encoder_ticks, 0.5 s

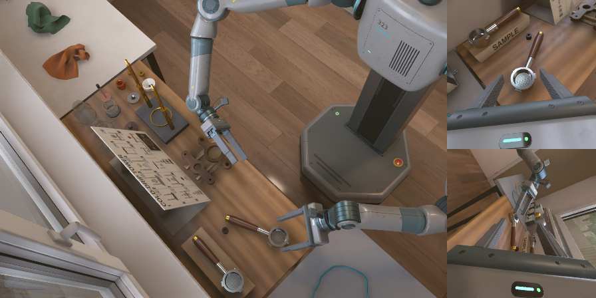R joints 82 47 -125 81 22 50 168, 636 -164 894, 12 97 -22, 56 12 82, 81. L joints 33 33 -45 102 -141 57 9, 698 121 806, 58 -42 -70, -61 -79 -2, 94. Torso joints 722. Base. Camera 933 271 2148, -20 -36 -91, -74 66 -10
2984,2583,621,2973,2294,2615,3965,81,2425,2418,1540,3211,438,2700,2146,94,722,0,0,2048

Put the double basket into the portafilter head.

2984,2582,621,2973,2294,2616,3965,80,2426,2490,1578,3350,477,2783,2197,110,722,0,0,2048
